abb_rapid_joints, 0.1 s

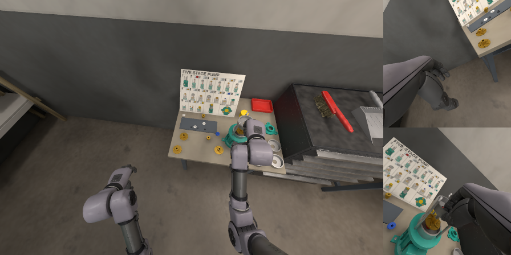R joints 2 -6 127 -26 -70 15, 491 -319 1009, 37 -18 -91, 84 -36 41, 0, tips 15 40 123, 21 54 125, 5 54 125, -12 43 55, -28 40 51. L joints -15 -8 140 -7 -88 -9, 346 262 915, -1 6 -100, -100 2 1, 59, tips 15 -10 125, 24 -84 126, 5 -84 125, -14 -85 122, -36 -84 109. Torso joints 478. Base. Camera 225 -9 1574, 48 -7 -87, -14 -99 0
T_ROB_R: MoveAbsJ [2.1,-6.3,126.7,-26.1,-69.7,15.2], vmax, fine, tool0;
T_ROB_R: g_MoveTo 0.0;
T_ROB_R: Set_thumb [15.0,40.5,123.5];
T_ROB_R: Set_index [21.1,54.3,125.0];
T_ROB_R: Set_middle [5.0,53.7,125.3];
T_ROB_R: Set_ring [-11.8,43.1,55.3];
T_ROB_R: Set_little [-27.7,39.8,50.9];
T_ROB_L: MoveAbsJ [-14.9,-7.7,140.0,-6.7,-88.4,-8.7], vmax, fine, tool0;
T_ROB_L: g_MoveTo 59.5;
T_ROB_L: Set_thumb [15.2,-9.7,124.7];
T_ROB_L: Set_index [23.9,-84.2,125.8];
T_ROB_L: Set_middle [5.0,-84.1,125.1];
T_ROB_L: Set_ring [-14.2,-84.9,121.6];
T_ROB_L: Set_little [-35.9,-84.3,109.4];
Set_torso [478.0];
Set_base [0.0,0.0,0.0];

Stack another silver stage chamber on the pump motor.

T_ROB_R: MoveAbsJ [-1.1,-5.8,123.5,-26.8,-63.7,18.3], vmax, fine, tool0;
T_ROB_R: Set_thumb [20.6,74.6,104.4];
T_ROB_R: Set_index [19.1,33.7,114.4];
T_ROB_R: Set_middle [5.0,32.9,111.5];
T_ROB_R: Set_ring [-11.6,42.2,55.9];
T_ROB_R: Set_little [-27.5,39.9,50.9];
T_ROB_L: MoveAbsJ [-14.9,-7.8,139.9,-6.8,-88.3,-8.8], vmax, fine, tool0;
T_ROB_L: g_MoveTo 59.8;
T_ROB_L: Set_thumb [15.3,-9.4,124.7];
T_ROB_L: Set_index [23.6,-84.4,125.8];
T_ROB_L: Set_middle [5.0,-84.2,125.1];
T_ROB_L: Set_ring [-14.4,-84.6,121.6];
T_ROB_L: Set_little [-35.5,-84.4,109.4];
Set_base [0.0,-0.1,0.0];
